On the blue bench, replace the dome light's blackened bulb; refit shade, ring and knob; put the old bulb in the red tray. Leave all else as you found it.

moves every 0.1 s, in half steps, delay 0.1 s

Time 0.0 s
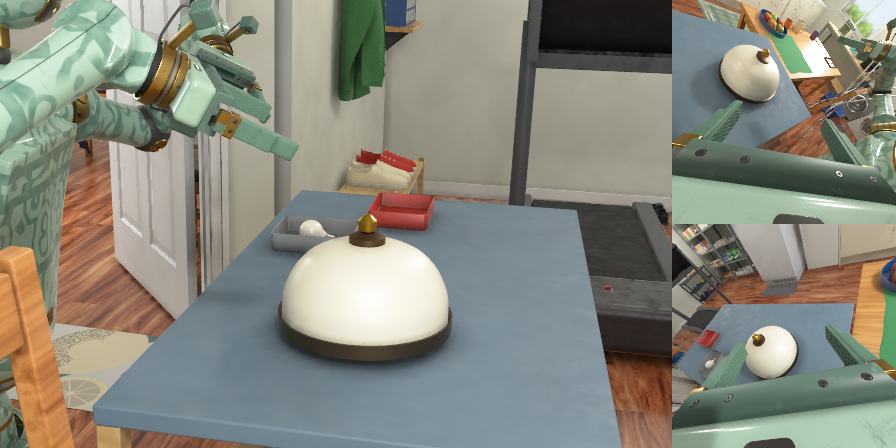C517 R486549498582545535531517406110e400555427 L462562609534545418426459447110e408587693

hold
B501504499
B504513495
R500498504 L500500502 B509525491
B513537487
B516547483
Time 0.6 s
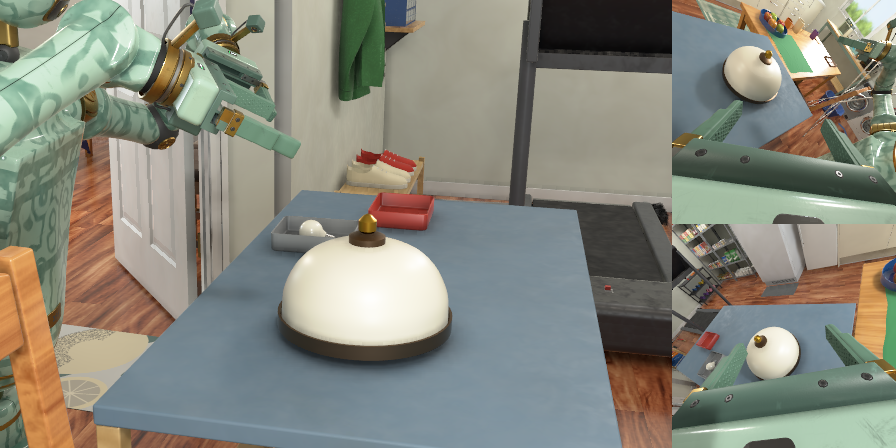C517 R487549502583545534529518406110e401555432 L465562613533545417425459448110e412587698

L500500504 B519554480
B520558479
B520559479
R500500500 B520557480
B518552481
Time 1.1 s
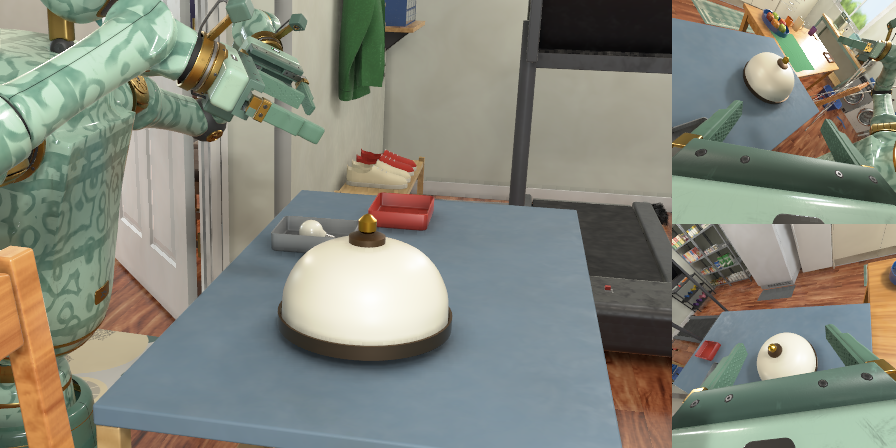C517 R494549522585545527522517404110e403555457 L481562635527545415421459454110e433587721

B515544484
B512534488
B508522493
hold
hold
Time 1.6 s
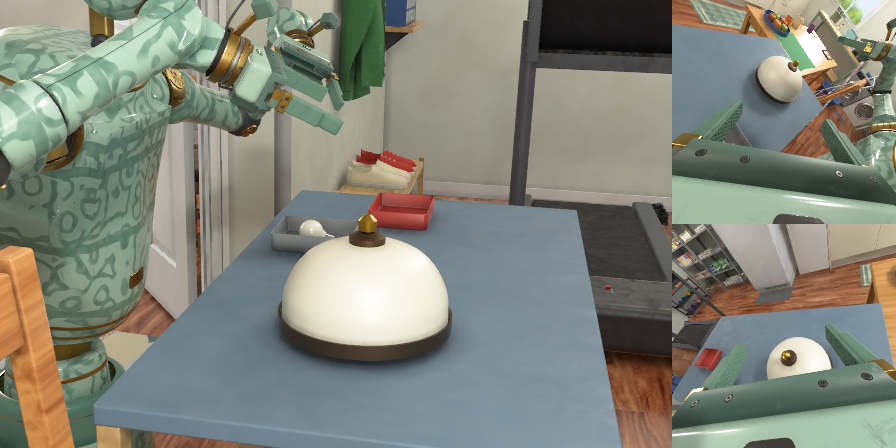C517 R500549535586545523517517403110e405555476 L492562648523545414419459458110e450587738

hold
hold
hold
hold
hold
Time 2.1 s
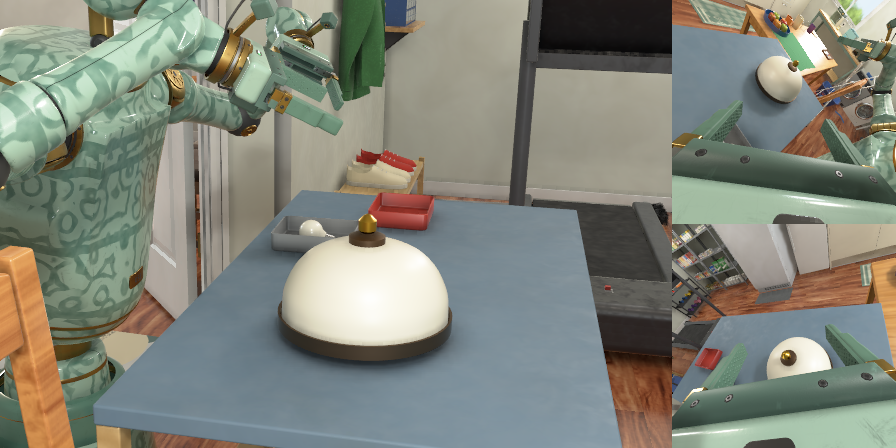C517 R500549534586545524517517403110e405555476 L491562647523545414419459457110e450587738

E499502
E492514
E482532
E477542
E481535
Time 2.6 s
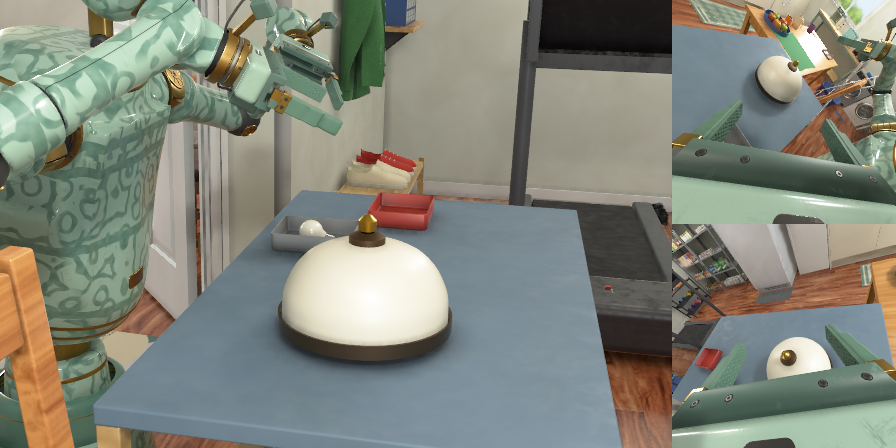C517 R500549534586545524517517403110e406555476 L491562647523545414419459457110e450587738

hold
hold
hold
hold
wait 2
R503508506510508513495 L502496475503502495496
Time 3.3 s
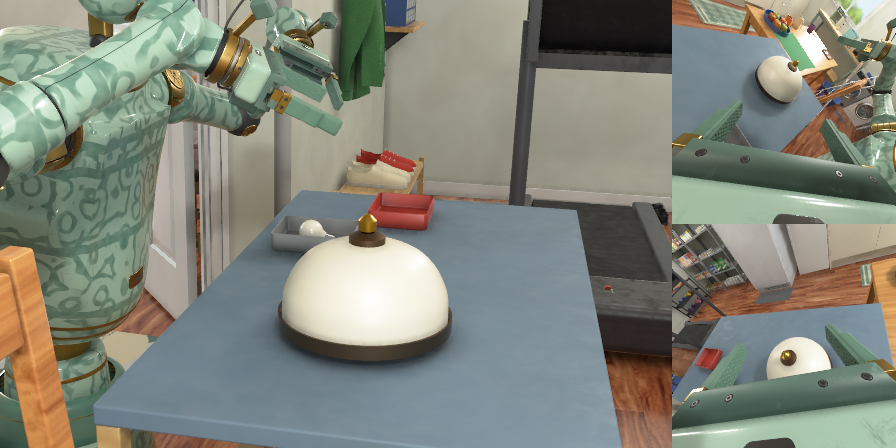C517 R500549534586545524517517403110e405555476 L491562647523545414419459457110e450587738

R510518511520516525488 L508494446504504489490
R517528516528524538500 L512494425506504487500
R517534520534530545492 L514498411508506485494e585492438
R518536521534536547500 L513508405509506482500e585496426
R517536520530540546492 L513516401509506480494
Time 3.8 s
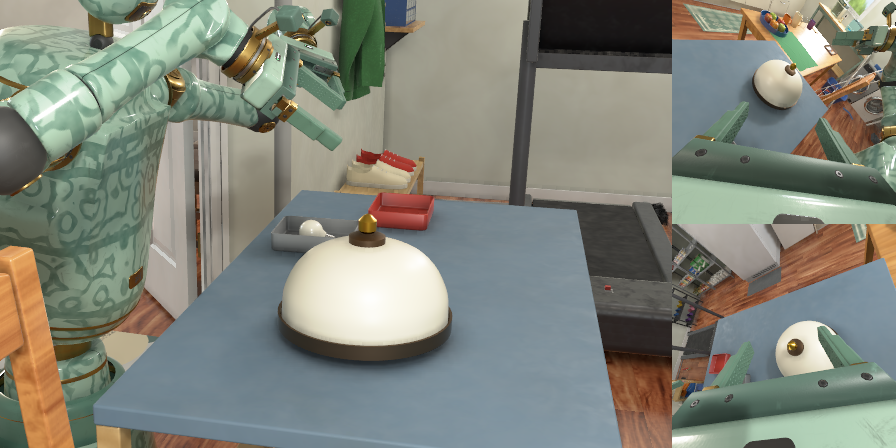C517 R503555537576562521494538408090e416551479 L494562632524547415415469459094e464584730

R515534520528542546500 L513526403509508480500
R516532522526546547492 L513534405509508482494
R516534522521548545500 L514542409509506482500
R515534520517550544492 L514548411509506482495
R515532520515552542500 L511552417508506485500
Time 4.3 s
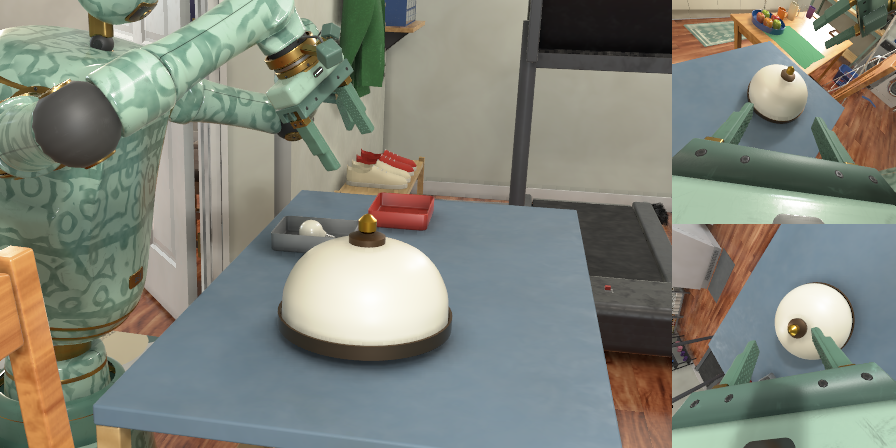C517 R508564543550586514441545432074e434546488 L498569607526551418408487463082e480584710

R515530520511554541493 L511552427506506487500
R513530520506554540500 L507544444504504489500
R514532522504556540492 L504532461505502491500
R513540520500556538500 L501516480
R513550518495552535500 L501504494500500498497
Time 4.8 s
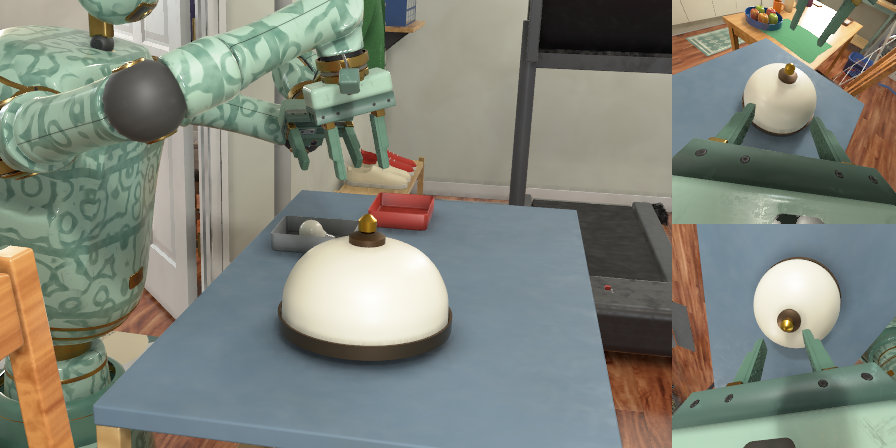C517 R512573548518598505405518477051e449542502 L501581589528553420406499467077e485588697

R508550513496534523500 L500500500500500500497
R503542506497516509500
R498524500500506502500
hold
R498500502
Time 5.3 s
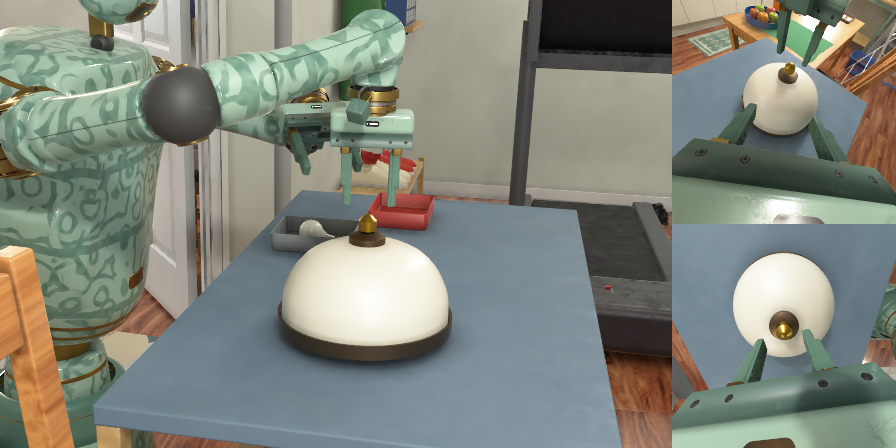C517 R514585551500600500400500504051e457544510 L501582588528553420406500467074e486588696

hold
hold
hold
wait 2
R498496500 L498498502
hold
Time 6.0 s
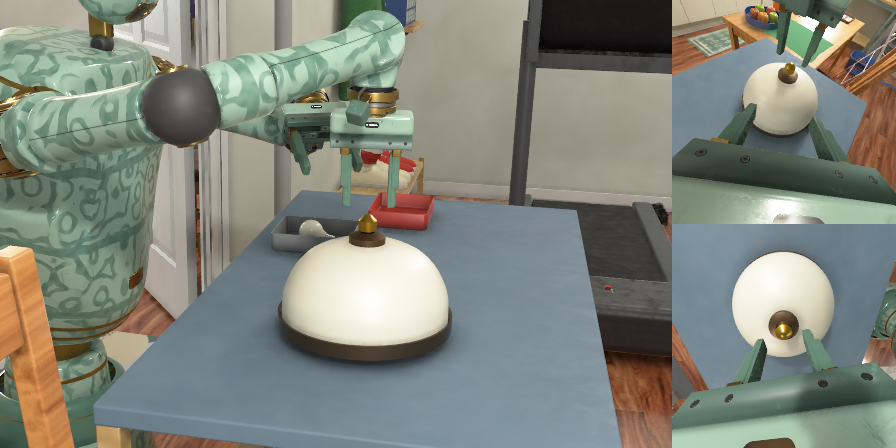C517 R514585551500600500400500504051e457545510 L501582589528553420406500467074e486588696

hold
hold
R500510500500500500495
R498522500498500500491
R498526498
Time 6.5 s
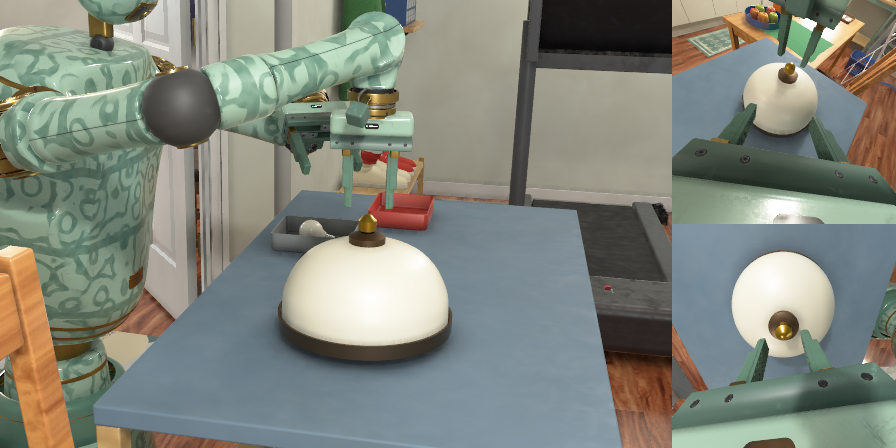C517 R514586551500600500400500504042e457545510 L501582589528553420406500467074e486588696

R500524498500500498496
R500524498
R498522498
hold
R500504500
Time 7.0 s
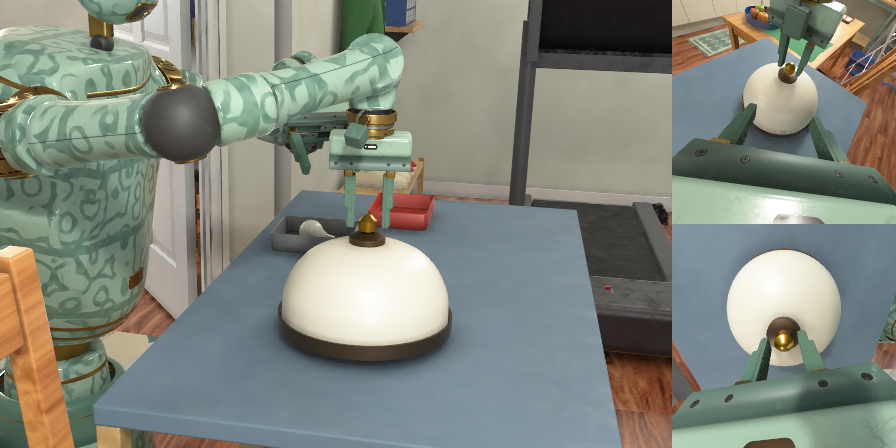C517 R514593550500600500400500504038e457549508 L501582589528553420406500467074e486588696

hold
hold
R498498500
hold
R498498500500500500479
hold
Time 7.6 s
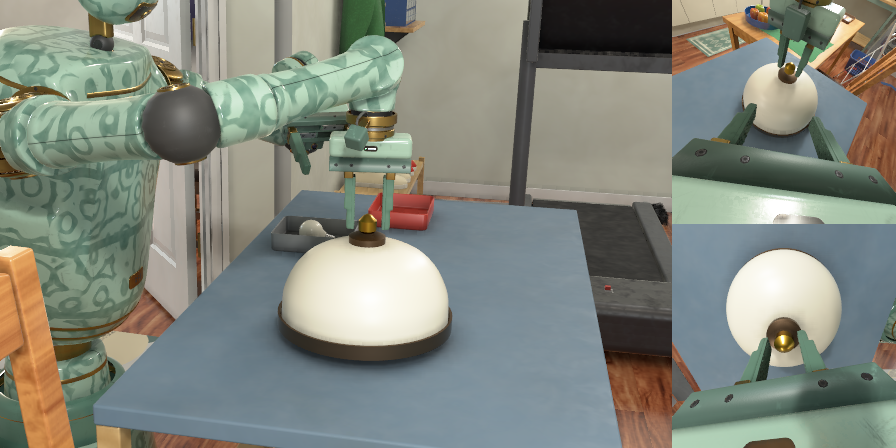C517 R514593550500600500400500504036e457550508 L501582589528553420406500467074e486588696

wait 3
R500502500500500500490
R500504500500496500500
R500506500500476500500
R500506500500452500500
R500504500500422500500
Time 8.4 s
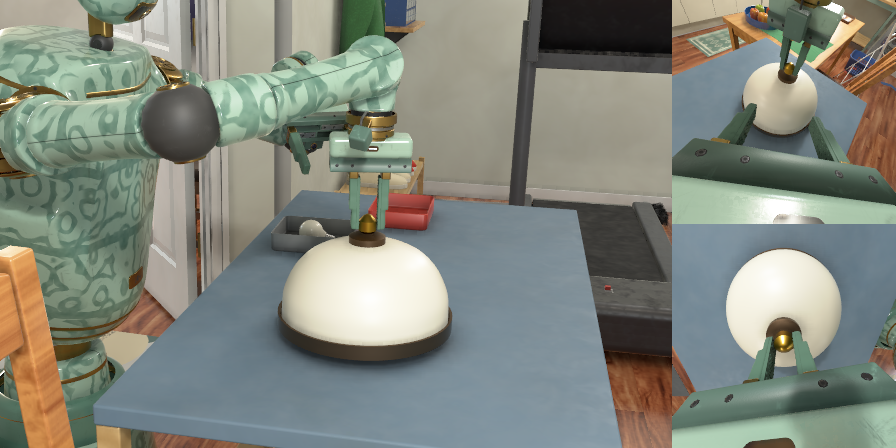C517 R514593551500600500400500492025e457549508 L500582589528553420406500467074e486588696

R500504500500398500500
R500504500500388500500
R500504500500386500500
R500504500500386500500
R500504500500386500500
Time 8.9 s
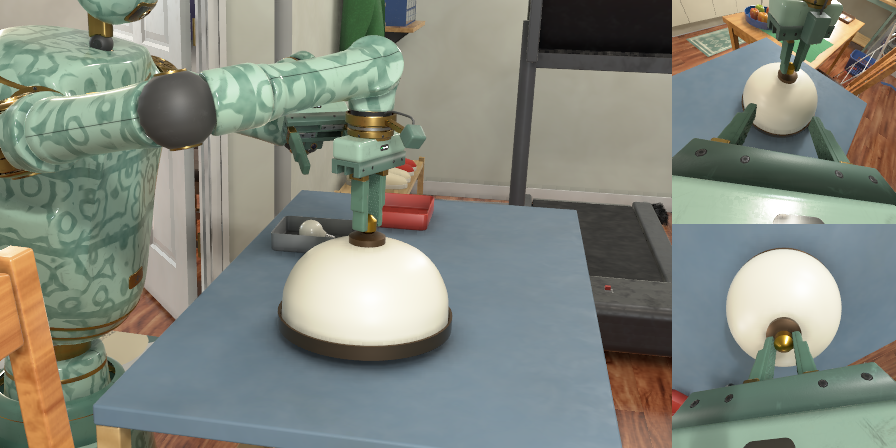C517 R514593550500600500447500415024e456546508 L500582589528553420406500467074e486588696

R500504500500384500500
R500504500500384502500
R500504500500386502500
R500504500500386500500
R500504500500386500500
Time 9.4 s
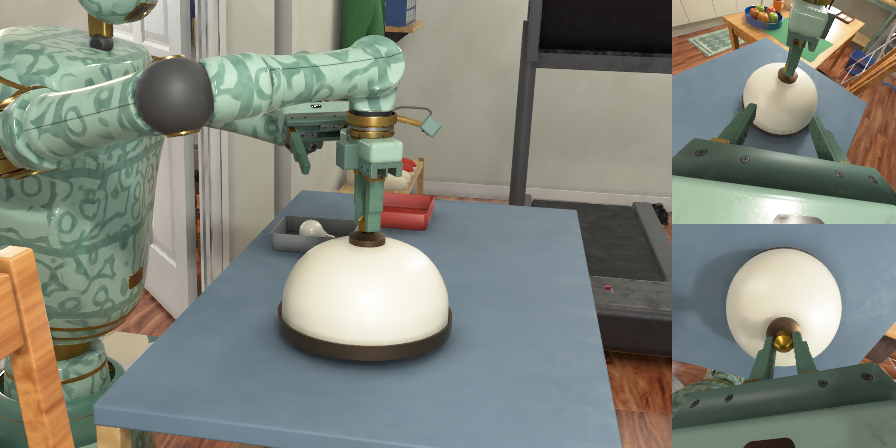C517 R514593550500600500548500412024e455542509 L501582589528553420406500467074e486588696

R500504500500386500500
R500504500500386500500
R500504500500384500500
R500504502500384502500
R500504502500386502500
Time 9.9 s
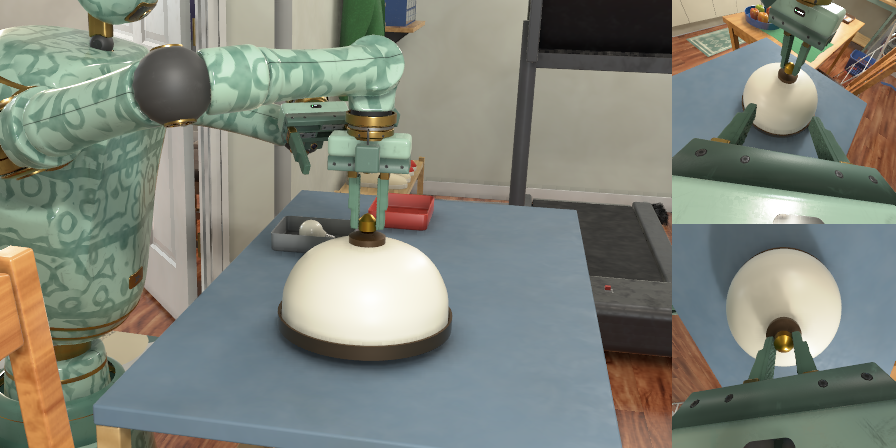C517 R514593550501600500600499498024e455539510 L501582589528553420406500467074e486588696

R500504500500386502500
R500504500500386502500
R500504500500386502500
R500504500500390502500
R498504500500408502500
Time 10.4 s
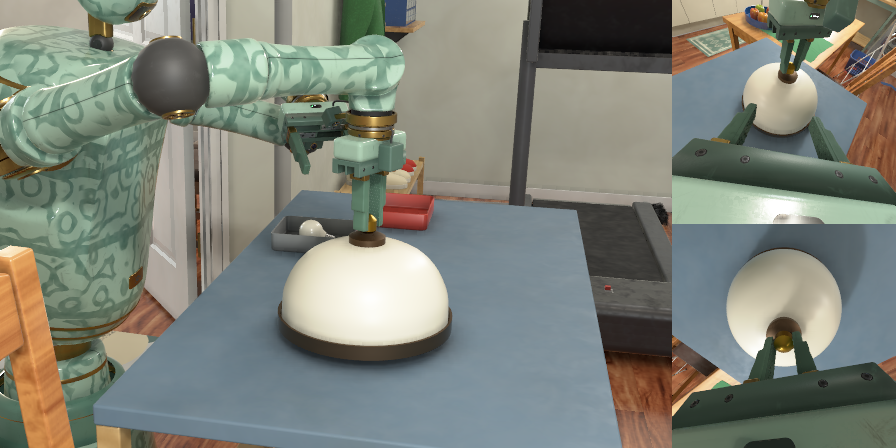C517 R514593550501600500553500585024e454537511 L501582589528553420406500467074e486588696

R498504500500432500500
R498504500500464500500
R498504500500488502500
hold
hold
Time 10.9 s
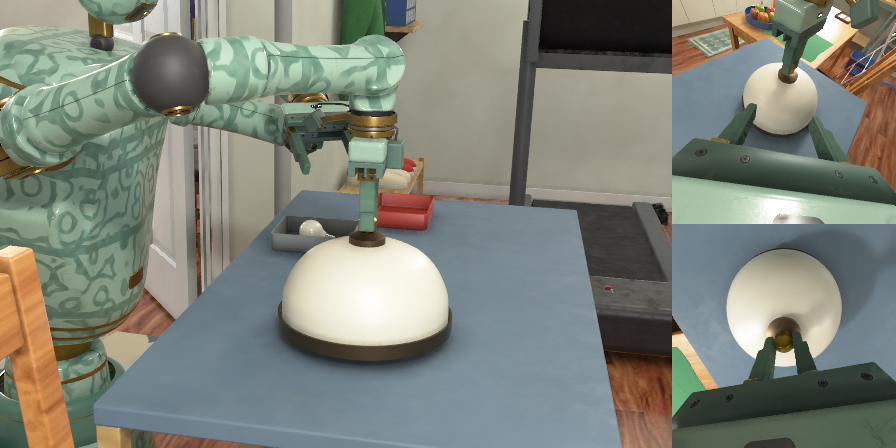C517 R514593550500600500515500599024e454536511 L501582589528553420406500467074e486588696

R500500500500500500500
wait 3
R498502500500522500512
R498504500500550500500
R498502500500578500500
R498498500500600500500
R498496500500610500500
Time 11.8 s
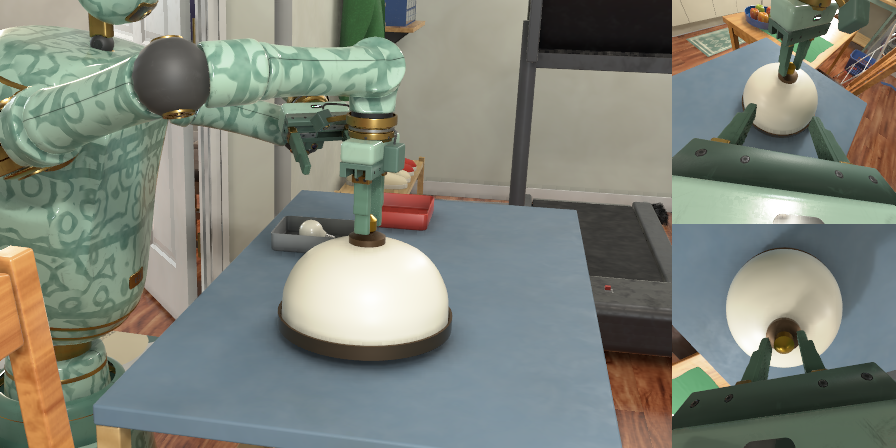C517 R514593550500600500547500589036e454537511 L501582589528553420406500467074e486588696

R500496500498612500500
R500496500498612500500
R498496502500612498500
R498496500500614498500
R498498500500614500500
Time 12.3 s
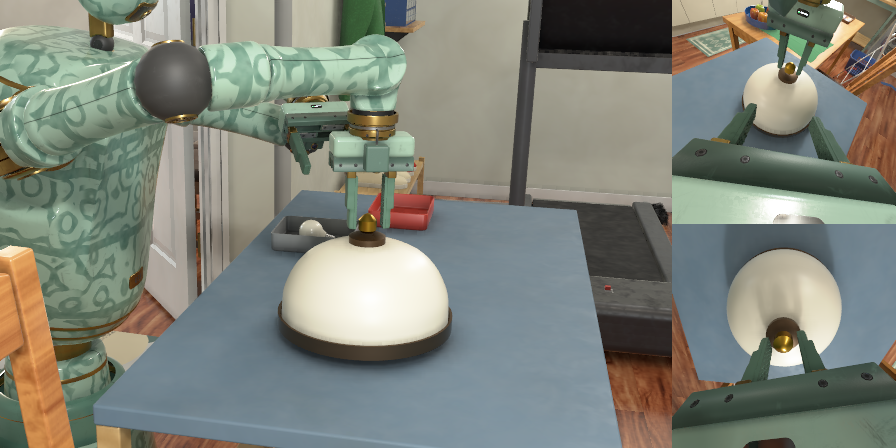C517 R514593551500600500600500505036e455538510 L501582589528553420406500467074e486588696

R500500500500612500500
R500500500500612498500
R498498500500612498500
R498498500500614500500
R498500500500614500500
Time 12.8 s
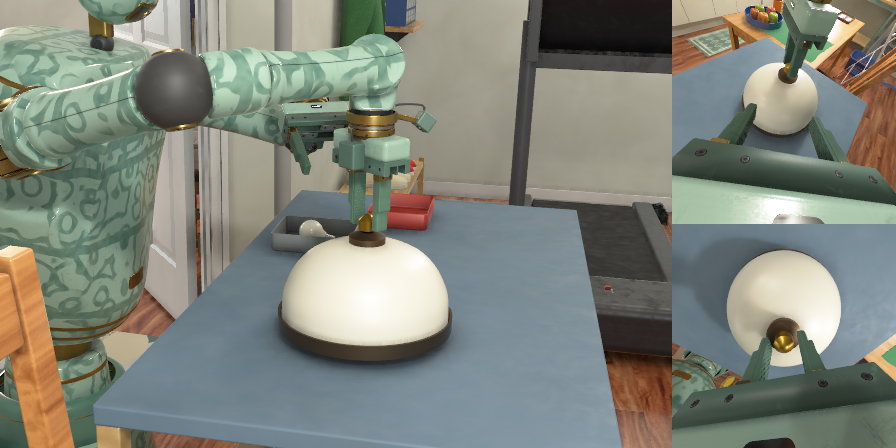C517 R514592550501600500554500416036e455540509 L501582589528553420406500467074e486588696

R500500500498612500500
R498500500498612500500
R498498500500612500500
R498498500500612500500
R500498500500612500500
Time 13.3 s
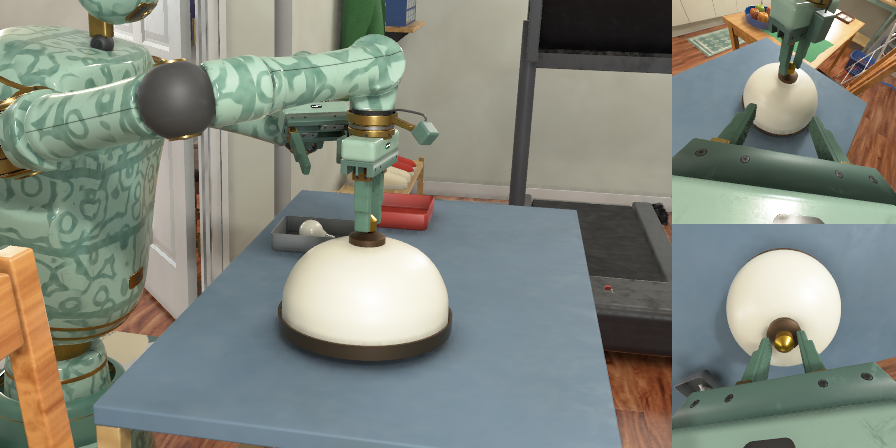C517 R514593550500600500454500411036e456543509 L501582589528553420406500467074e486588696

R498500502500614500500
R498500500498610500500
R498500500498588500500
R500500500500560500485
R500498500500512500500
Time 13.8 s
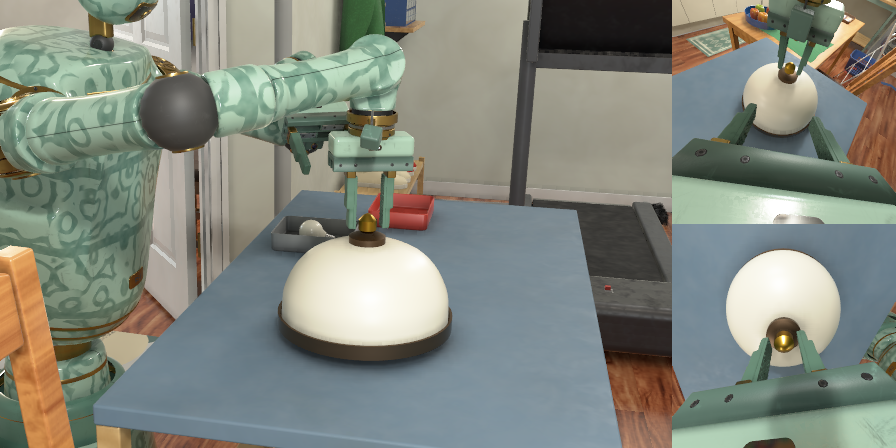C517 R514593550500600500401500488036e456546509 L501582589528553420406500467074e486588696

R498498500500464500500
R498500500500424500500
R498500500500400500500
R500500500500388500500
R500502500502386500500
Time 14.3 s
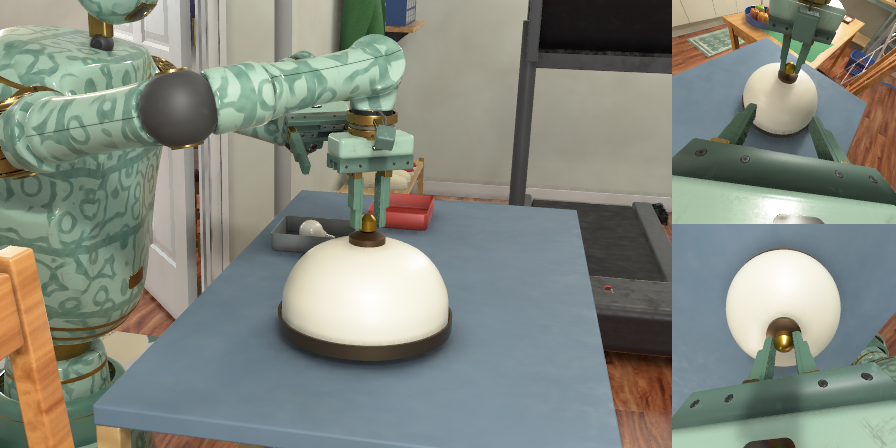C517 R514593550500600500412500452025e456545509 L501582589528553420406500467074e486588696

R500502500502388500495
R500502500500388500500
R500502500500386500500
R500500500500386500500
R500500500500388500500
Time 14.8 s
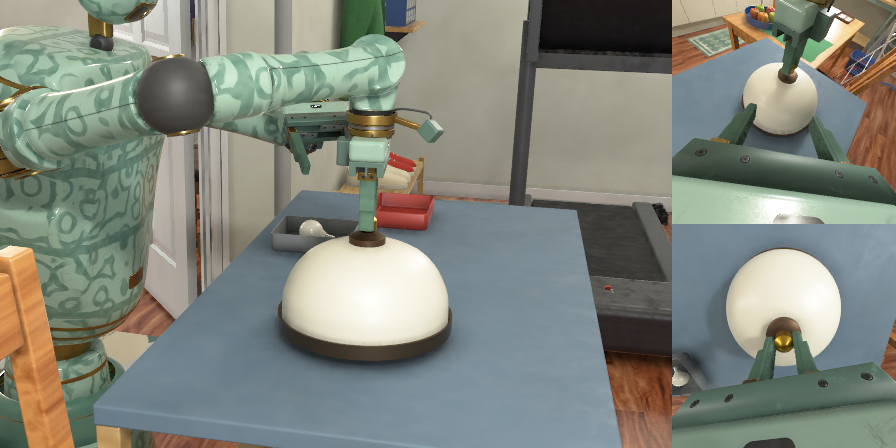C517 R514593550500600500498500400025e455541509 L501582589528553420406500467074e486588696

R500500500502388500500
R500500500502386500500
R500500500500386500500
R500500500500388500500
R500500500500388500500
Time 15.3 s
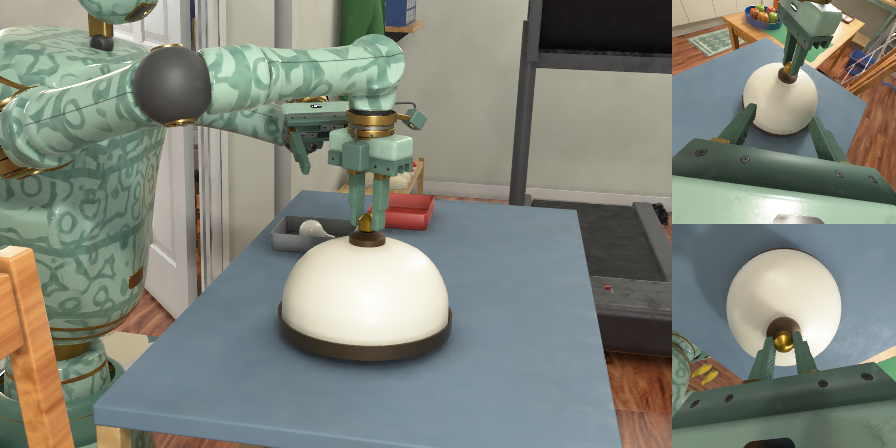C517 R514593550500600500586500449025e455539510 L501582589528553420406500467074e486588696

R500500500500388500500
R500500500500386502500
R500500500500386502500
R500500500500388500500
R500500500500388500500
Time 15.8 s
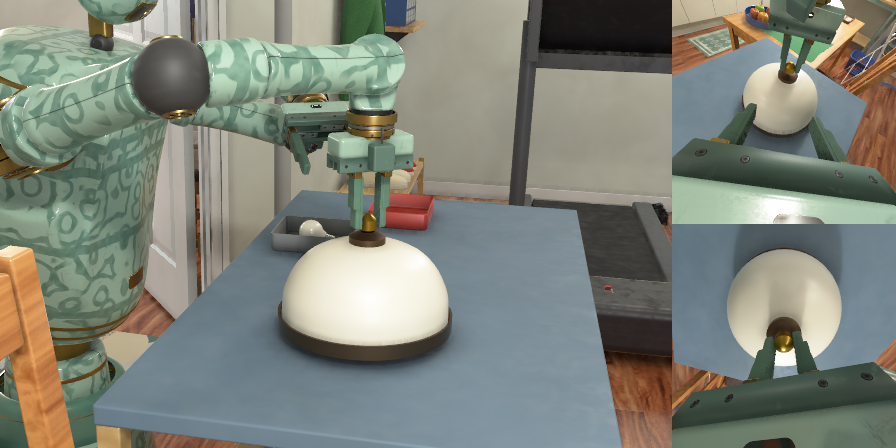C517 R514593550500600500587500549025e454536511 L501582589528553420406500467074e486588696

R500500500500390500500
R500500500500410500500
R500500500500436500500
R500500500500466500500
R500500500500488500500
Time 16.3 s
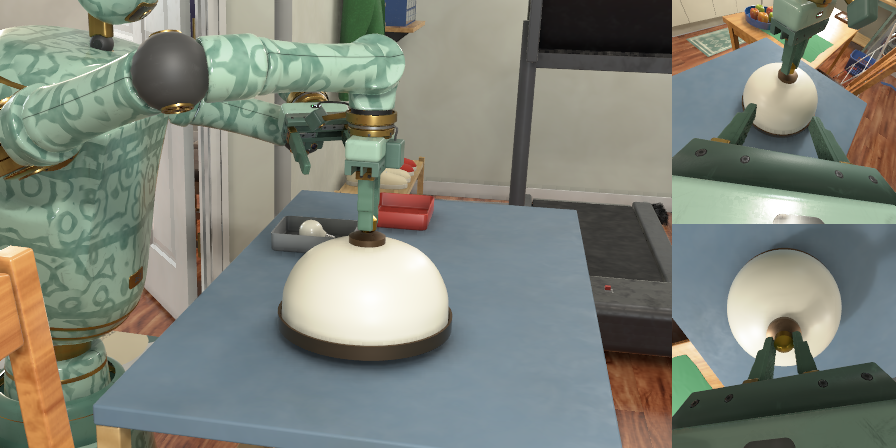C517 R514592551500600500519500598025e454535511 L501582589528553420406500467074e486588696

hold
hold
R500500500500524500511
R500500500500550500500
R500500500500578500500
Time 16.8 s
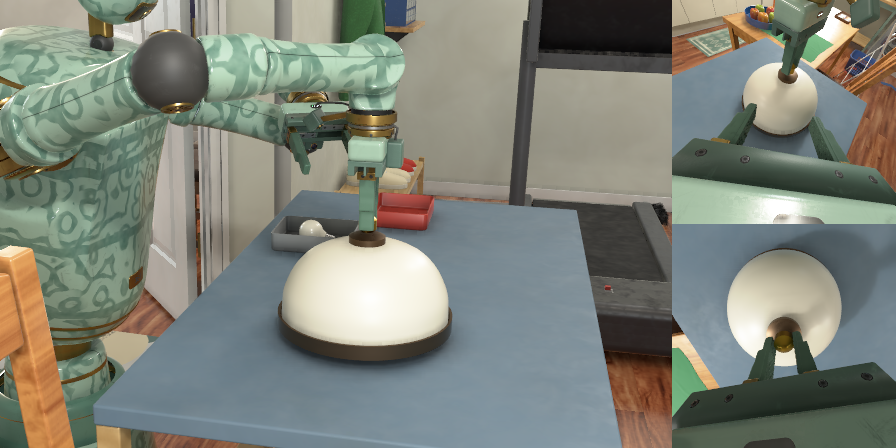C517 R514592550500600500520500598027e454535511 L501582589528553420406500467074e486588696

R498498500500600500500
R498498500500612500500
R498498500500614500500
R498498500500612500500
R498498500500612500500
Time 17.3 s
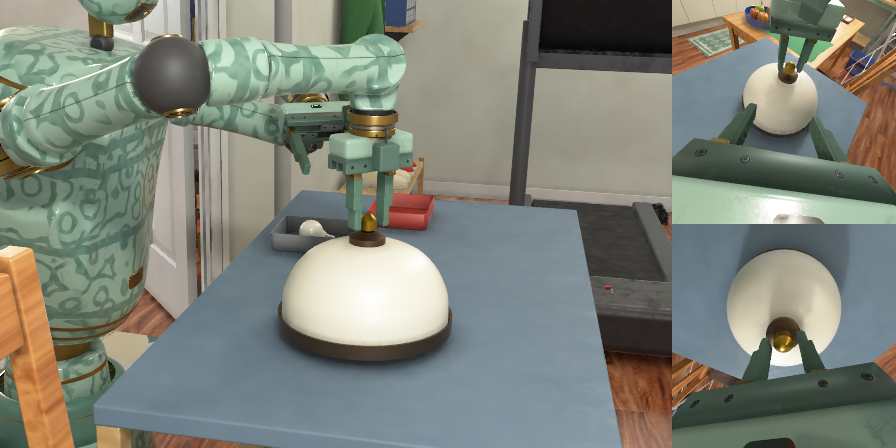C517 R514592550500600500589500545036e454536511 L501582589528553420406500467074e486588696

R498498500498612498500
R498498500498612498500
R498500500500612500500
R498500500500614500500e503518495
R500500500500614500500
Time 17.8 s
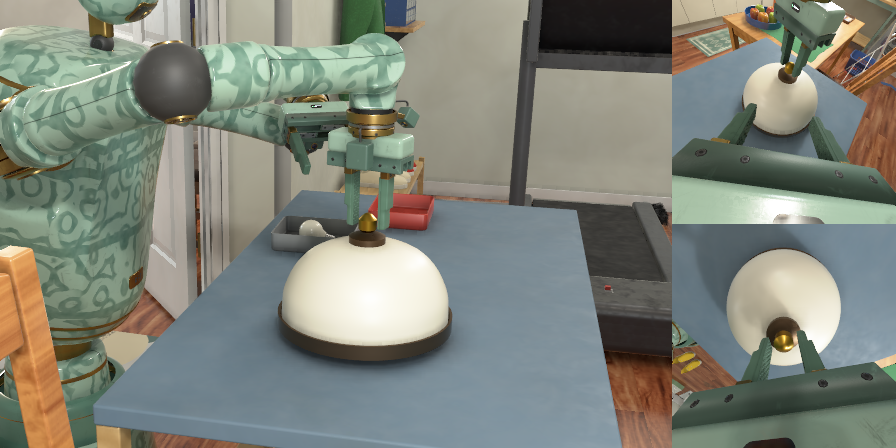C517 R514592550500600500584500446036e455538510 L501582589528553420406500467074e486588696

R500500500500612498500
R498500500500612498500
R498498500500612500500
R498498500500612500500
R500498502498612500500
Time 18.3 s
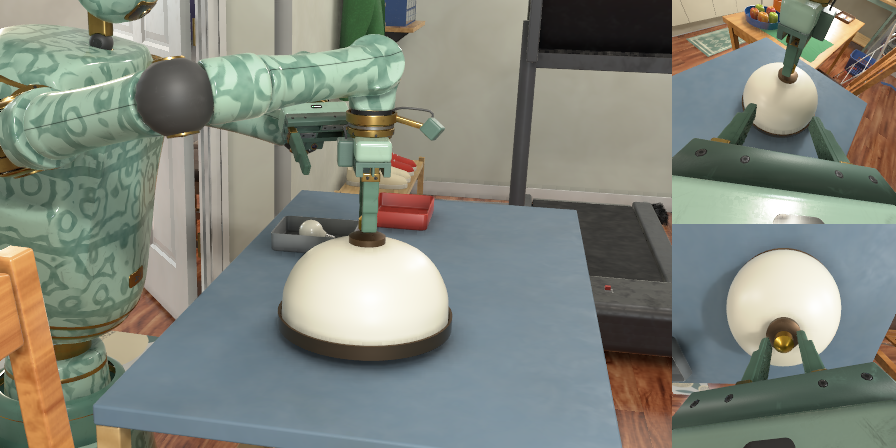C517 R514592550500600500495500400036e455542509 L501582589528553420406500467074e485588696

R498500502498614500500
R498500500500614500500
R498498498500612500500
R498498500500608500500
R500500502500590500500
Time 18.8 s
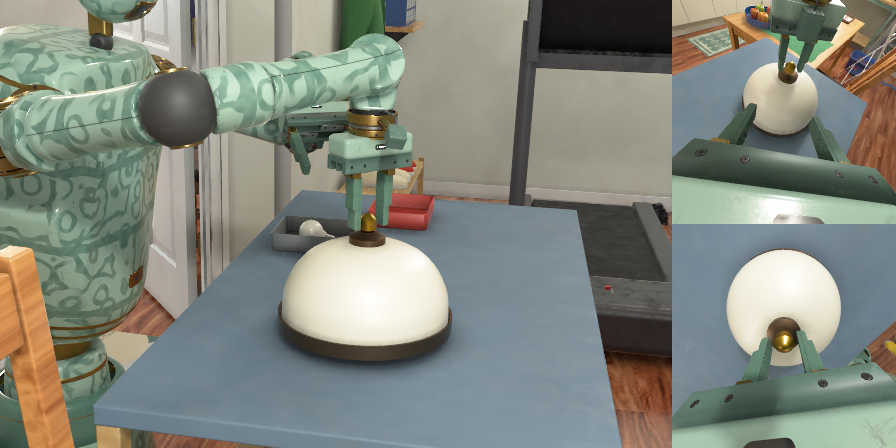C517 R514592550500600500411500455036e456545509 L501582589528553420406500467074e485588696

R500500500500560500485
R498500500500512500500
R498498500500464500500
R500498500500424500500
R500500500500398500495
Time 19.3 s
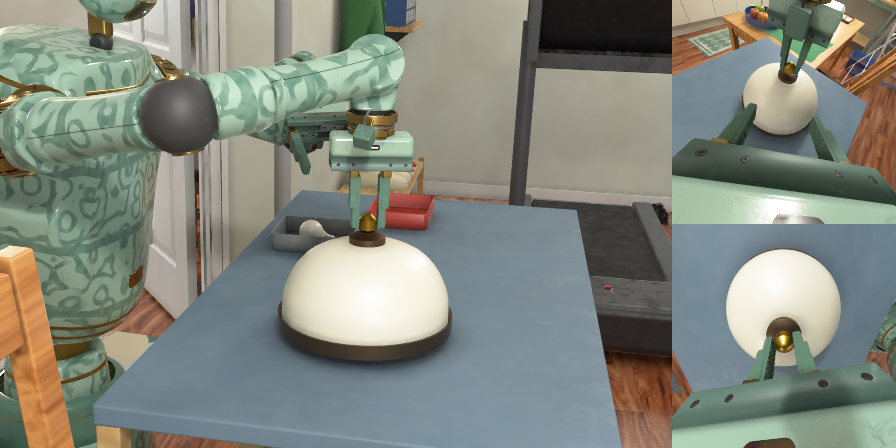C517 R514592550500600500401500486025e456547509 L501582589528553420406500467074e485588696

R500500500500388498500
R500500500500388498500
R500500500500388500500
R500500500500386500500
R500500500500386500500
